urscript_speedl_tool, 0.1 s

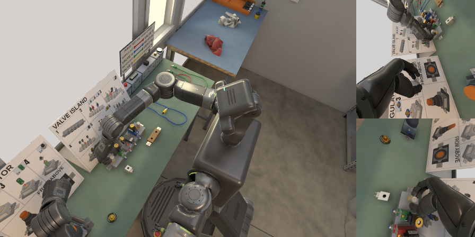R -144 999 482, 26 94 24, -68 35 -64, 20, tips 15 29 124, 24 64 125, 5 64 125, -10 41 58, -22 41 51. L -283 846 240, -48 88 3, -10 -1 -100, 21, tips 15 -29 124, 24 -65 125, 7 -65 125, -10 -40 66, -21 -39 60. Base. Camera 1065, 14 79 59, 99 -17 0

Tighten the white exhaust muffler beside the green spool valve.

speedl(in_tool([0.000, 0.000, 0.000, 0.01, -0.69, -1.84]), a=5) # right
rq_move(200) # right
set_thumb([0.000, 0.000, 0.000]) # right
set_index([0.002, 0.012, 0.001]) # right
set_middle([0.010, 0.008, 0.000]) # right
set_ring([0.000, 0.000, 0.022]) # right
set_little([0.004, -0.013, 0.021]) # right
speedl(in_tool([0.000, 0.000, 0.000, 0.00, 0.00, 0.00]), a=5) # left
rq_move(199) # left
set_thumb([0.000, 0.000, 0.000]) # left
set_index([0.000, 0.000, 0.000]) # left
set_middle([0.000, 0.000, 0.000]) # left
set_ring([0.000, 0.000, 0.000]) # left
set_little([0.000, 0.000, 0.000]) # left
set_base([0.000, 0.000, 0.00])
